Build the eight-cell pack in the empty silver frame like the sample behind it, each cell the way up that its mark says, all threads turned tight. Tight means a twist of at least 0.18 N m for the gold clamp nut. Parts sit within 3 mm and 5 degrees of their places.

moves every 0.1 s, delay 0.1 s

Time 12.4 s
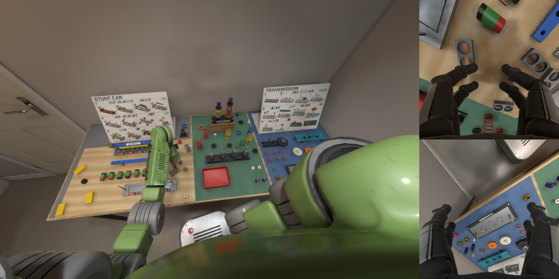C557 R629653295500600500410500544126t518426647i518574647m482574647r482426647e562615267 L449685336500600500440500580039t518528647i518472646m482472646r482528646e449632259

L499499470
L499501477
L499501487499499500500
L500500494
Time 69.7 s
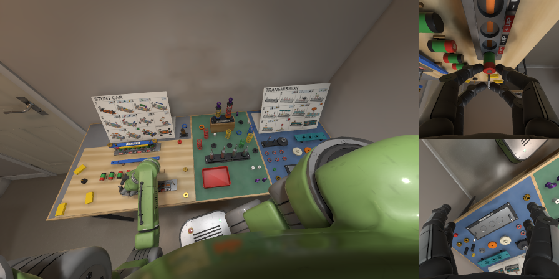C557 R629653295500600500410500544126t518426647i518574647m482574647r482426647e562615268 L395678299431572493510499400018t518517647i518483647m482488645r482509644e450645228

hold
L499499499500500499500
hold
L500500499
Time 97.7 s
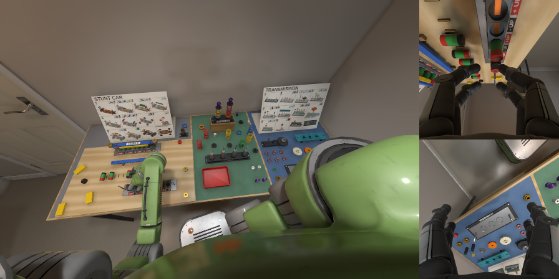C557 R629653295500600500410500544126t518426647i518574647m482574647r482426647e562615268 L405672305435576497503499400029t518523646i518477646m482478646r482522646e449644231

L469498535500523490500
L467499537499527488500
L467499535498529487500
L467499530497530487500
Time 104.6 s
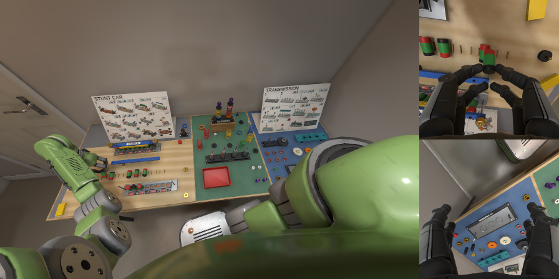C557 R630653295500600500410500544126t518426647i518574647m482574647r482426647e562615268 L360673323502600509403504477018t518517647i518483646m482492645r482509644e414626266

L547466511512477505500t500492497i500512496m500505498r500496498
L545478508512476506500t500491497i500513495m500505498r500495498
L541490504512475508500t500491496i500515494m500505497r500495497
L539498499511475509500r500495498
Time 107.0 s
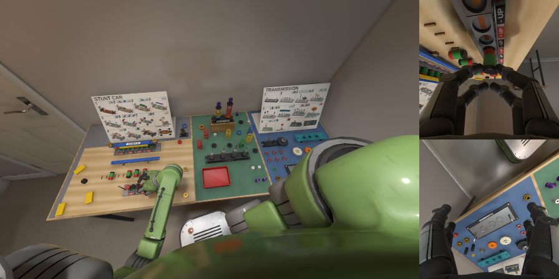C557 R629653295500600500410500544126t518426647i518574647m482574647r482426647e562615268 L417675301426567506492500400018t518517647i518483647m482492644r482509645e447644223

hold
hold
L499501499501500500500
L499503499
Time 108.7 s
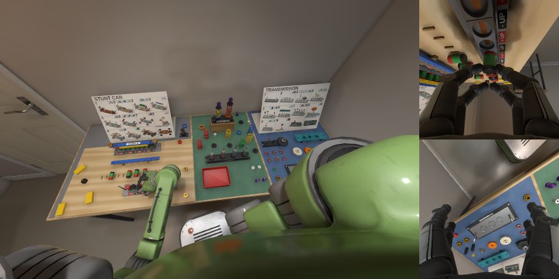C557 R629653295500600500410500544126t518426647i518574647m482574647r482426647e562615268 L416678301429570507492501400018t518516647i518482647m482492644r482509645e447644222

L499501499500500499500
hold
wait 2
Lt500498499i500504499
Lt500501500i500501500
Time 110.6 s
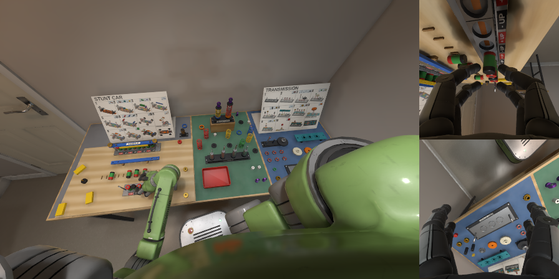C557 R629653295500600500410500544126t518426647i518574647m482574647r482426647e562615268 L416678301429570506492501400029t518522647i518478647m482478647r482522646e447644222

L499489500500502499500
L498484504499507496500
L495485510498514492500
L492489515495523487500
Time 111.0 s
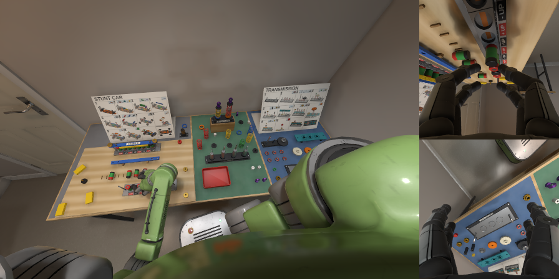C557 R629653295500600500410500544126t518426647i518574647m482574647r482426647e562615268 L415673303433574511484500401028t518522647i518478647m482478647r482522646e448644221

L490494521492531483500
L489497526490536481500
L488498529487539482500
L488502530483540485500
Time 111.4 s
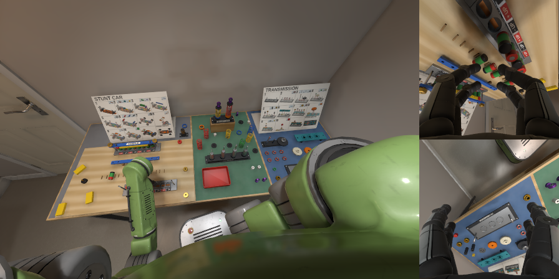C557 R629653295500600500410500544126t518426647i518574647m482574647r482426647e562615268 L412672313464590525440498420028t518522647i518478647m482478647r482522646e450644226

L489509530481540487500
L490517528481537490500
L491524524483532494500
L494524518487525497500
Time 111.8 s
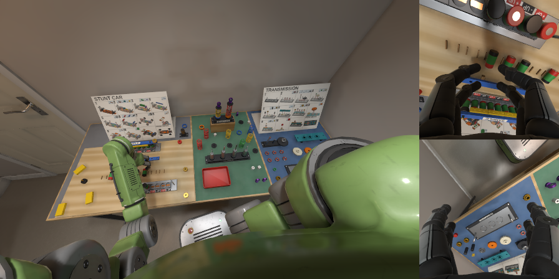C557 R629653295500600500410500544126t518426647i518574647m482574647r482426647e562615268 L408677326492599510406495466028t518522647i518478647m482478647r482522646e442640249

L497518510491517499500
L499510504496509500500
L500503501499504500500
L500500499
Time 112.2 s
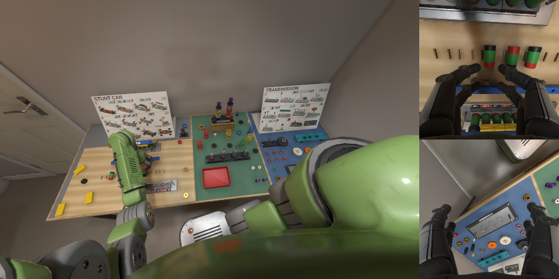C557 R629653295500600500410500544126t518426647i518574647m482574647r482426647e562615268 L407685330495600499401495488028t518522647i518478647m482478647r482522646e438637260

hold
hold
L499503499
L499508499
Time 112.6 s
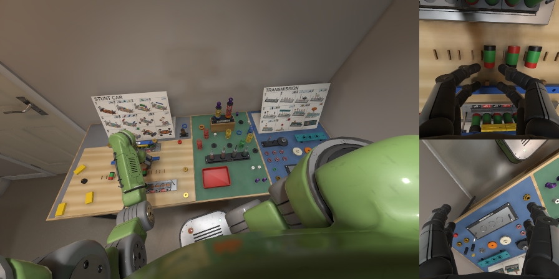C557 R629653295500600500410500544126t518426647i518574647m482574647r482426647e562615268 L407685330495600499401495489028t518522647i518478647m482478647r482522646e438637260

L499511499
L499513499
L499510499
L500507498
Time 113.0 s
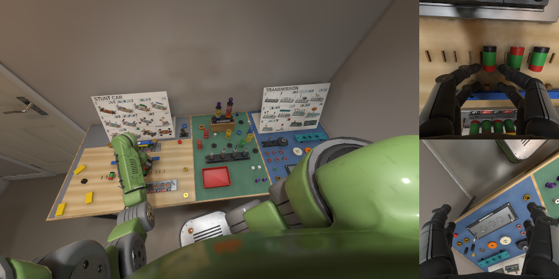C557 R629653295500600500410500544126t518426647i518574647m482574647r482426647e562615268 L407690330495600499401495489028t518522647i518478647m482478647r482522646e438638260

hold
hold
hold
Lt500494500i500506500m500506500r500495500
hold
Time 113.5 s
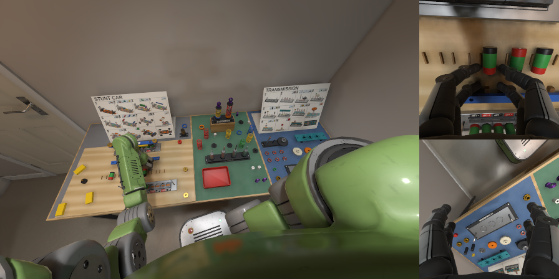C557 R629653295500600500410500544126t518426647i518574647m482574647r482426647e562615268 L407691330495600499401495489028t518522647i518478647m482478647r482522646e438638259

Li500506500
Lt500496500i500506499m500505500r500495500
Lt500498499i500504498m500502499r500499499
hold
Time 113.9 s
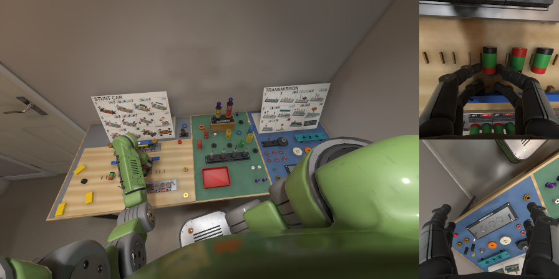C557 R629653295500600500410500544126t518426647i518574647m482574647r482426647e562615268 L407691330495600499401495489019t518517647i518481648m482484647r482517647e438638259

Lr500501500
L499500499i500503499
hold
L500500499
L500498498
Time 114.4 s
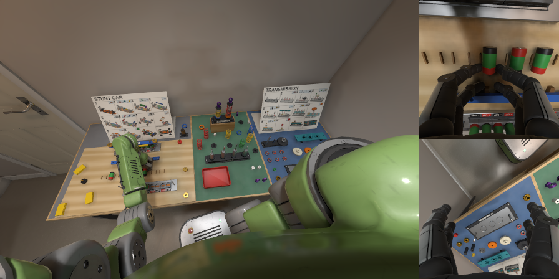C557 R629653295500600500410500544126t518426647i518574647m482574647r482426647e562615268 L407691330495600499401495489020t518517647i518481647m482485646r482517646e438638259

L500493497
L500489496
L500488494
L500489493
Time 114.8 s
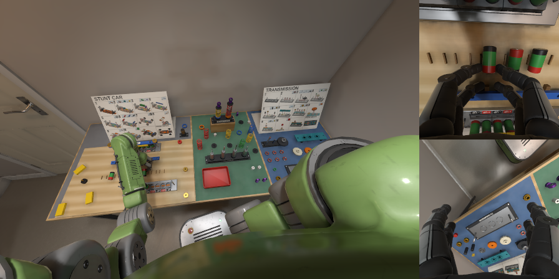C557 R629653295500600500410500544126t518426647i518574647m482574647r482426647e562615268 L407688329495600499401495489020t518517647i518481647m482485646r482517646e438638259

L501491492
L501495493
L500497496
hold
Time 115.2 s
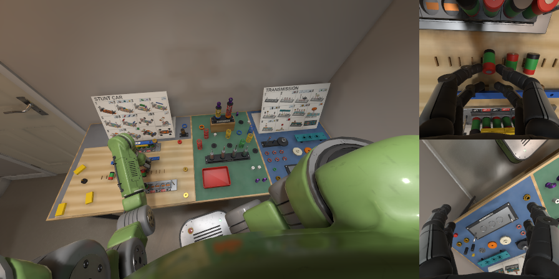C557 R629653295500600500410500544126t518426647i518574647m482574647r482426647e562615268 L407685326495600500401495489020t518517647i518481647m482485646r482517646e439638257

hold
hold
hold
L500499499
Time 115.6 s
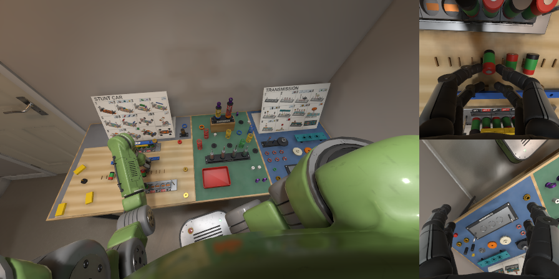C557 R629653295500600500410500544126t518426647i518574647m482574647r482426647e562615268 L407685326495600499401495489020t518517647i518481647m482485646r482517646e439638257

hold
L500499499
hold
hold
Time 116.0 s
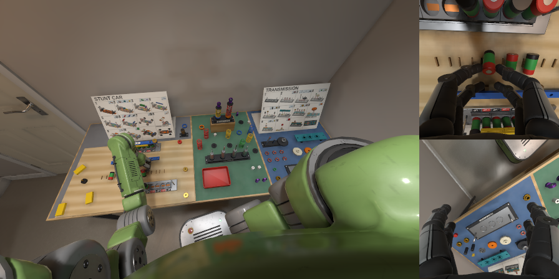C557 R629653295500600500410500544126t518426647i518574647m482574647r482426647e562615268 L407685326495600499401495489020t518517647i518481647m482485646r482517646e439638257

Lt500496499i500506499m500504499r500496499
L500499499t500495498i500507498
Lr500496498
Li500507498m500503499r500497499
L500495498501498500500
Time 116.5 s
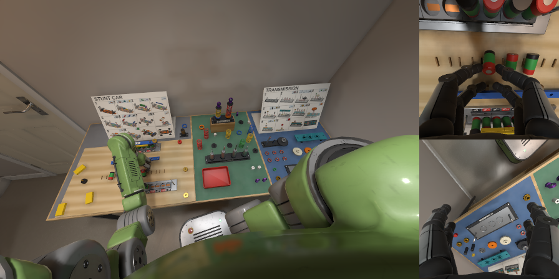C557 R629653295500600500410500544126t518426647i518574647m482574647r482426647e562615268 L407684326495600499401495489018t518517646i518482647m482488645r482514645e439638257

L502489496503494500500
L504479491505488501500
L507468486508480502500
L510464482512472504500t500495499i500508498r500499500
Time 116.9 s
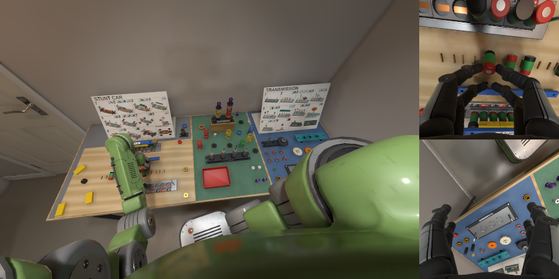C557 R629653295500600500410500544126t518426647i518574647m482574647r482426647e562615268 L408680324494600503402495479018t518517646i518482647m482490645r482512645e440638254

L513468479514465506500t500494498i500509497m500502499r500498499
L514479477514462508500t500493498i500511497m500503499r500497499
L515491477513461510500t500492497i500512496m500504498r500496498
L515498478512460512500t500491496i500513495m500505498r500495498
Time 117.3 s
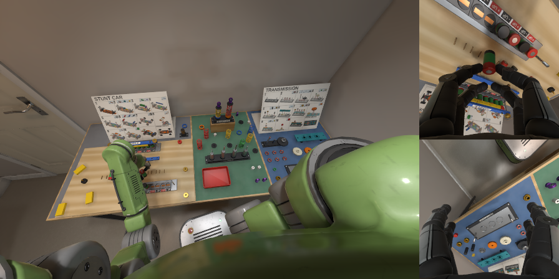C557 R629653295500600500410500544126t518426647i518574647m482574647r482426647e562615268 L413666317480596517425496434018t518517646i518482647m482491644r482511644e446641241

L515500478510460514500t500490496i500514495m500505498r500495498
L514503479507462515500
L513507481505465515500
L510512485503471512500
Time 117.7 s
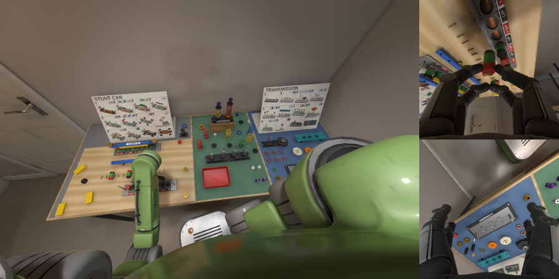C557 R629653295500600500410500544126t518426647i518574647m482574647r482426647e562615268 L419666307451586511475498403017t518516646i518483647m482494643r482508643e449643230

L507519489501478509500
L503520493500486506500
L501516497
L500509499500499499500t500492497i500512496m500501500r500499500
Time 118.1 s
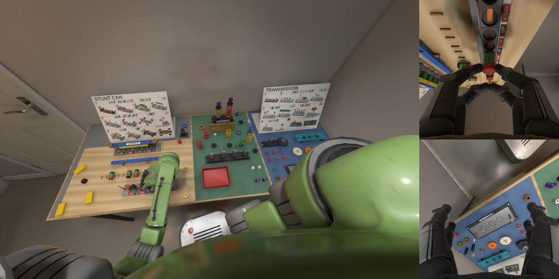C557 R629653295500600500410500544126t518426647i518574647m482574647r482426647e562615268 L422673302437577494510500400017t518516646i518483647m482494643r482508643e449643232

Lt500495498i500508497m500497501r500503501
Lt500496499i500507498m500495502r500505502
L499500499500500500500
Li500507498
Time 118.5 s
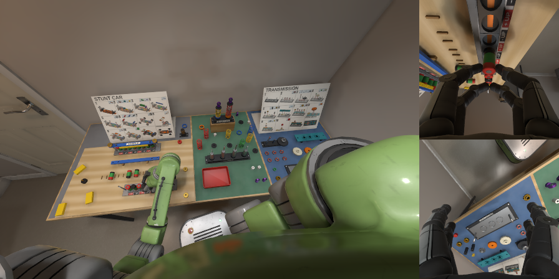C557 R629653295500600500410500544126t518426647i518574647m482574647r482426647e562615268 L422675302438578493511500401018t518517646i518482647m482492644r482510644e449644232

Lm500499500r500501500
hold
hold
L500501499500500502500
L500502499500500503500
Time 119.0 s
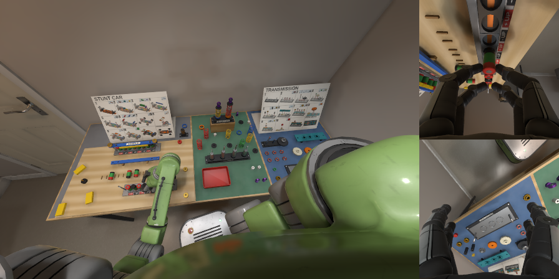C557 R629653295500600500410500544126t518426647i518574647m482574647r482426647e562615268 L422675302437578493511500401018t518517647i518482647m482490644r482512645e449644232

L500503499
L500503500500500501500
L500502500
L501501499
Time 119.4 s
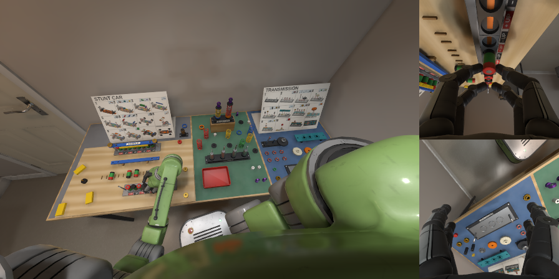C557 R629653295500600500410500544126t518426647i518574647m482574647r482426647e562615268 L422676302435576493511500401018t518517647i518482647m482490644r482512645e449644232

L500502498
L499503499500500499500
L498503499501500497500
L497501499501501495500
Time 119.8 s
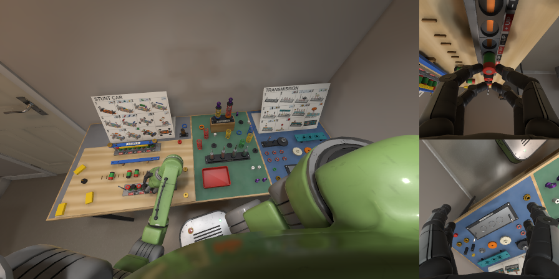C557 R629653295500600500410500544126t518426647i518574647m482574647r482426647e562615268 L423677302435576493511500401018t518517647i518482647m482490644r482512645e449644232

hold
L499500499500500498500
L499500499
hold
